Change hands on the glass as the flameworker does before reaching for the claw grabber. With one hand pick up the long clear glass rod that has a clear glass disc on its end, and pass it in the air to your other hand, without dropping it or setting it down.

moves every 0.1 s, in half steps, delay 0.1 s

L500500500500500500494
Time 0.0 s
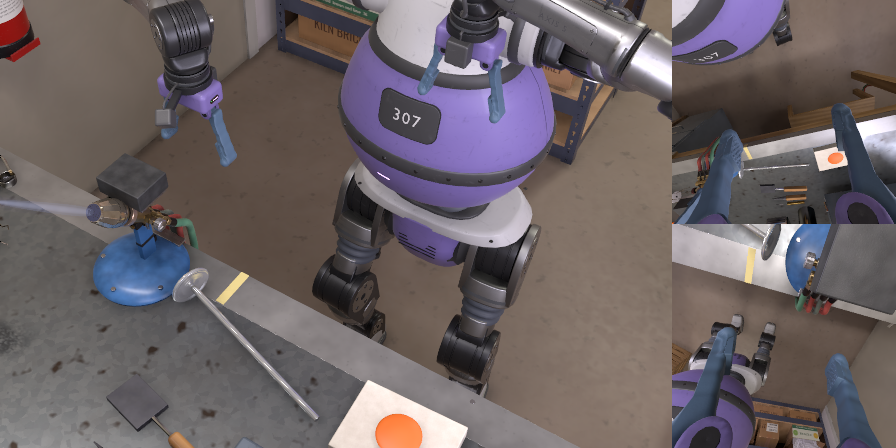C548 R450715491500600500415500553100e417676563 L548690489500600500585500447100e614652446

L495500497500498500500
L488502490500494500488
L474506478502488501500
L459512467502482501495
L442522453501474503500
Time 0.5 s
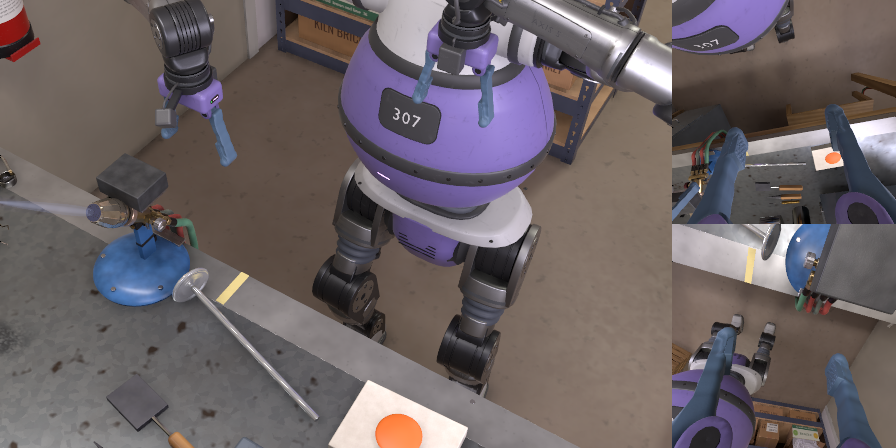C548 R450715491500600500415500553100e417676563 L543691485499600501588501453084e612652445

L426534441501466503494
L417544433501462503500
L412552430502460504494e454518494
L412556430501458506500
L412558430500456504494
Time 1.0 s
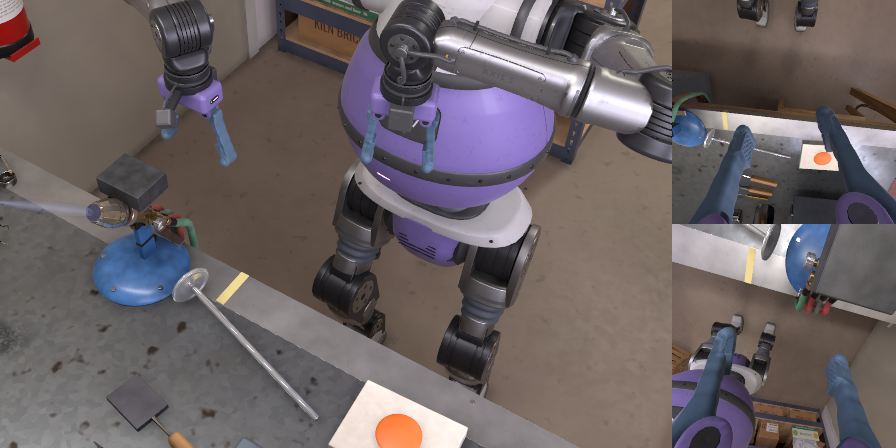C548 R450715491500600500415500553100e417677563 L522702468497600502599503485071e601657443

L412560430500456504500
L414564431501458506494
L415566432501458506500
L415566432501458506495e432532509
L414568433501458506500e431532515
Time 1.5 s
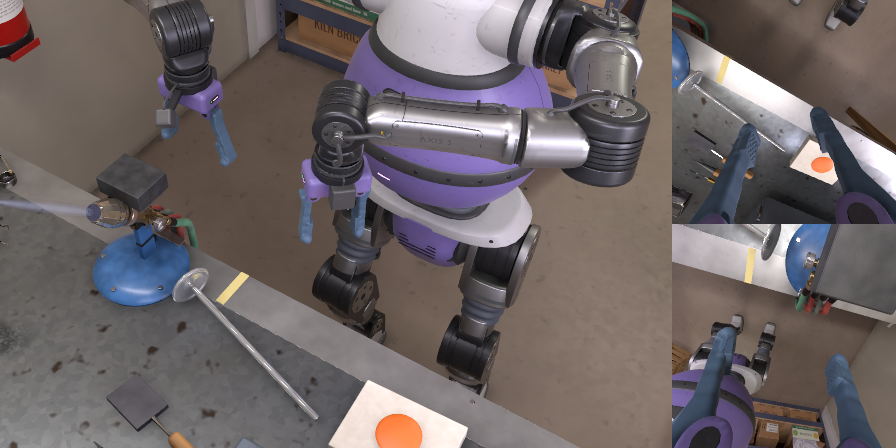C548 R450715491500600500415500553100e417677563 L499720449494600502596505526055e584666443

L416570434500456504494
L424568440500460504500
L434564448500464504494
L448556459500470504500
L460548470500476504500
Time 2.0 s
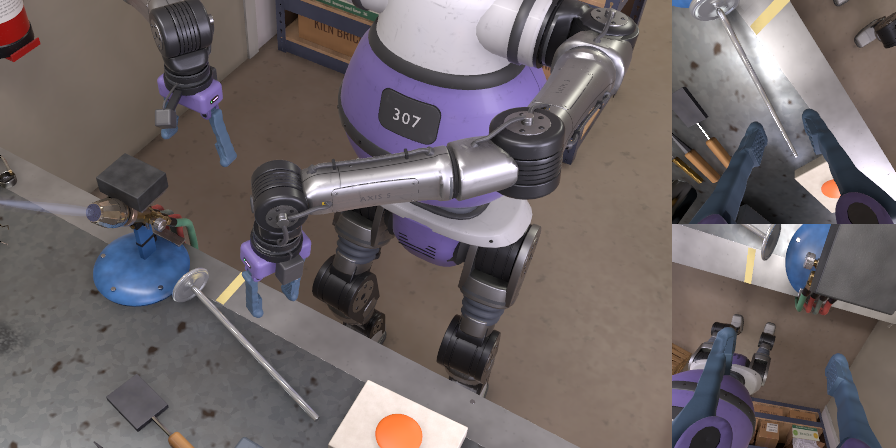C548 R450715491500600500415500553100e417676563 L479738432491600501580507559042e563677449

L472536480498482503500
L485524490498490503500
L492514497499496502500
hold
hold
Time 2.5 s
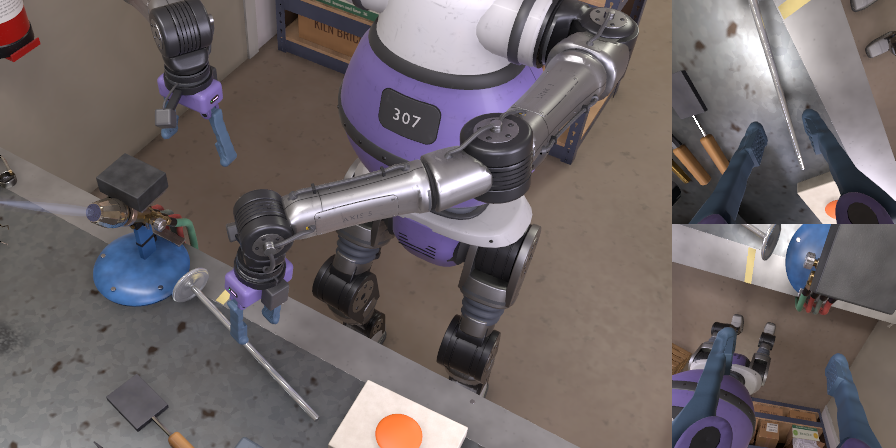C548 R450715491500600500415500553100e417676563 L473746429489599499573508568042e555684454

L500502500500500500495
L498518499
L496536500499498502500
L494550501
L494554501
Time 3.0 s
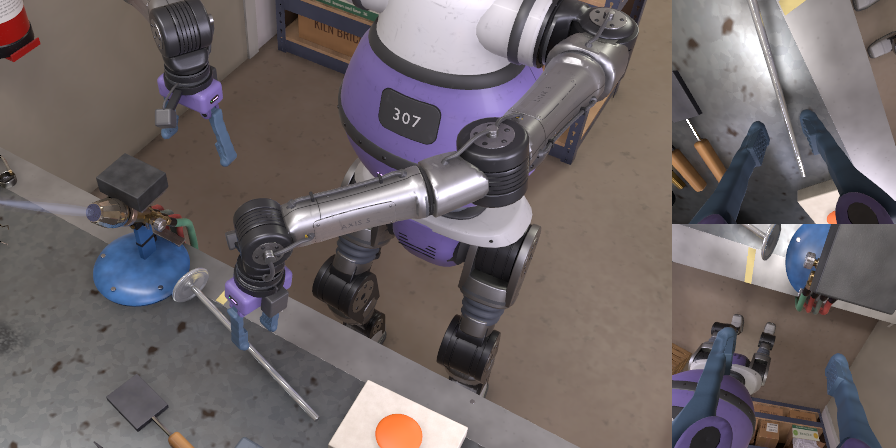C548 R450715491500600500415500553100e417676563 L473751428489599499572509568037e555687454

L496550500e486524510
L497540498e492518509
L496526500e490514508
L497516501
L500508500
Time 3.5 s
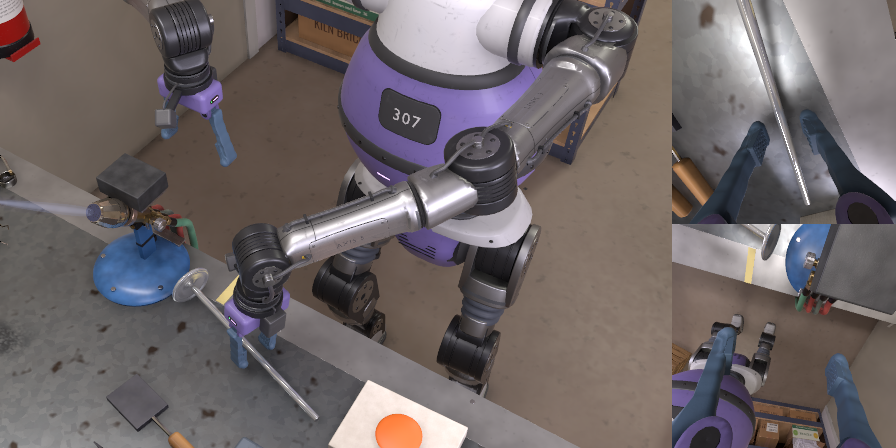C548 R450715491500600500415500553100e417677563 L472762429489599499572509568037e552693457

hold
hold
L500498500502500501469
hold
hold
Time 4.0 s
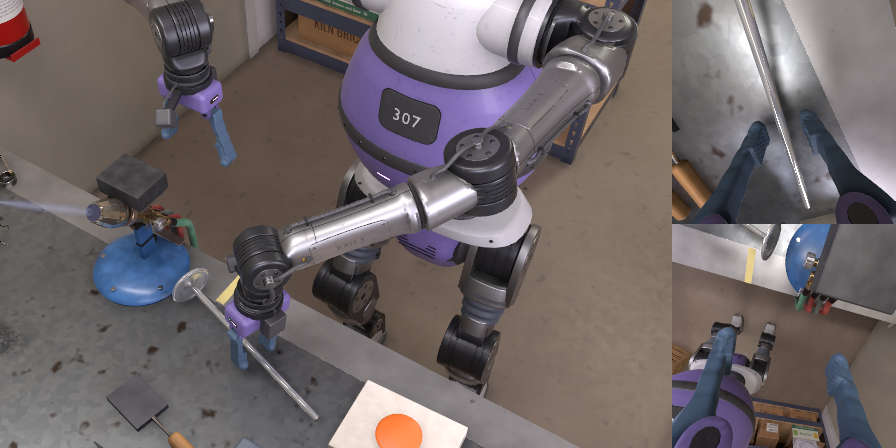C548 R450715491500600500415500553100e417677563 L472763429488599499572509569037e552694457

hold
hold
hold
hold
L500500500500500500497
